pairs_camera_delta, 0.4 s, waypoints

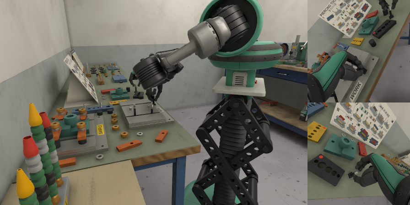R -124 -127 1329, -6 94 34, -100 -6 -1, 20, tips 15 29 124, 23 64 126, 7 64 125, -10 40 66, -21 39 60. L 3 -21 1047, -5 94 34, 97 12 -20, 3, tips 16 -39 124, 24 -57 125, 6 -57 125, -10 -41 60, -21 -40 55. Base. Camera 381, -1 -94 -33

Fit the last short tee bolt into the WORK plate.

R: position x=+1 y=+19 z=+8 rotation rx=+0.0 ry=+0.0 rz=+0.1 grip=-10 thumb thumb_x=+0 thumb_y=+5 thumb_z=+0 index index_x=+0 index_y=-6 index_z=+0 middle middle_x=+0 middle_y=-5 middle_z=+0 ring ring_x=+0 ring_y=+0 ring_z=+0 little little_x=+0 little_y=+0 little_z=+0 | L: position x=-5 y=+1 z=-2 rotation rx=+0.0 ry=+0.0 rz=+0.1 grip=-3 thumb thumb_x=+0 thumb_y=-2 thumb_z=-2 index index_x=+0 index_y=+1 index_z=+0 middle middle_x=+0 middle_y=+1 middle_z=-1 ring ring_x=+0 ring_y=+0 ring_z=+0 little little_x=+0 little_y=+0 little_z=+0 | base forward=+0 left=+0 turn_left=+0.0
